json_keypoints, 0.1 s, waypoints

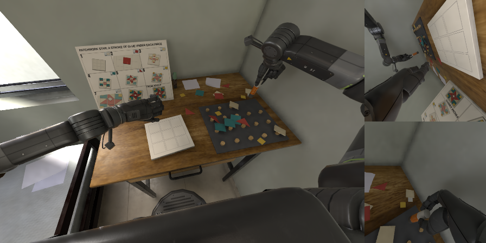R 492 -457 1137, 1 0 -100, 52 -85 0, 16, tips 15 29 124, 24 61 125, 6 60 125, -10 43 56, -22 42 51. L 453 61 1123, 93 -20 -32, 24 97 9, 0, tips 64 -96 79, 23 -80 105, 5 -84 111, -13 -78 106, -32 -69 91. Base. Head -10 52. Camera 65 -15 1474, 60 -11 -79, -17 -98 0
{"right": {"points": [490.5, -457.0, 1257.0, 482.2, -441.5, 1137.0, 500.9, -472.2, 1137.1], "thumb": [15.2, 29.4, 124.0], "index": [23.6, 60.8, 125.3], "middle": [5.8, 60.2, 124.8], "ring": [-10.1, 42.5, 56.1], "little": [-21.8, 41.7, 51.0]}, "left": {"points": [341.5, 84.9, 1160.5, 455.2, 70.7, 1123.6, 450.4, 51.4, 1121.8], "thumb": [64.2, -95.9, 79.5], "index": [23.3, -80.0, 104.7], "middle": [4.8, -84.2, 111.1], "ring": [-13.2, -78.0, 105.5], "little": [-31.6, -69.1, 91.5]}, "base": [0.0, 0.0, 0.000], "head": [-0.176, 0.908]}

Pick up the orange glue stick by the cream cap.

{"right": {"points": [490.4, -385.1, 1284.9, 484.6, -375.8, 1164.9, 495.7, -394.1, 1164.9], "thumb": [16.7, 43.9, 120.5], "index": [23.1, 54.2, 123.3], "middle": [5.8, 54.0, 122.9], "ring": [-10.6, 42.1, 56.6], "little": [-20.9, 40.4, 51.9]}, "left": {"points": [341.4, 85.1, 1161.3, 455.2, 71.5, 1124.4, 450.5, 52.1, 1122.5], "thumb": [64.8, -96.0, 79.5], "index": [23.4, -80.7, 105.4], "middle": [4.8, -84.6, 110.9], "ring": [-12.9, -77.9, 106.1], "little": [-31.4, -69.5, 91.6]}, "base": [0.7, 0.0, 0.000], "head": [-0.174, 0.905]}
